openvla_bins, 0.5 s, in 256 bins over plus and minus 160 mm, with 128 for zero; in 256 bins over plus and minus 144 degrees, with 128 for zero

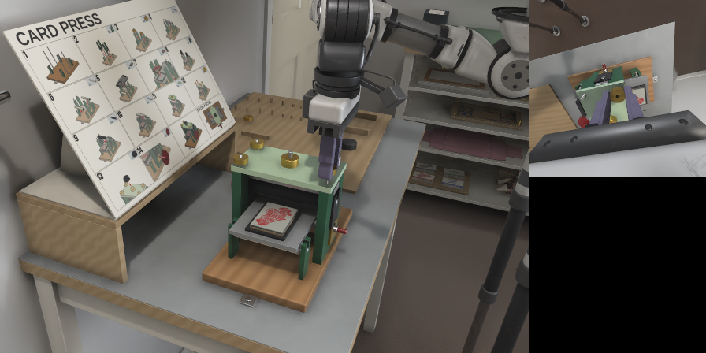R 99 -16 765, -3 88 48, -38 43 -82, 24. Base. Camera 550, 4 -87 -48

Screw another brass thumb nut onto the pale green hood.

128 132 130 128 128 128 27 128 128 128
